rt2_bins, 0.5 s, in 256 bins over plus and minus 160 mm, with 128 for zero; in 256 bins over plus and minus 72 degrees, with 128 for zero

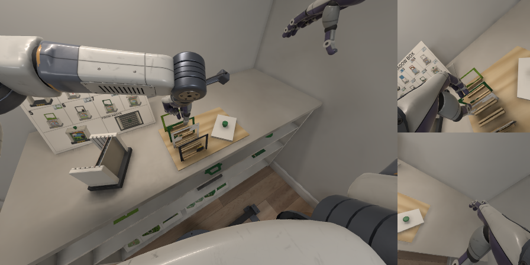R 479 -442 345, 0 0 -100, 100 0 0, 96, tips 15 -37 106, 21 130 107, 4 130 108, -12 131 104, -31 125 84. L 481 -62 150, 0 0 -100, -98 -22 0, 21, tips 15 -29 124, 23 -65 125, 6 -65 125, -10 -40 67, -21 -39 60. Base. Camera 126 -23 471, 64 -17 -75, -26 -96 0

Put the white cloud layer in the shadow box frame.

0 128 128 128 128 128 128 0 128 128 128 128 128 128 128 128 128 128 128 128 128 128 128 128 127 126 128 128 129 199 128 128 128 128 128 128 128 128 128 128 128 128 128 128 128 128 128 128
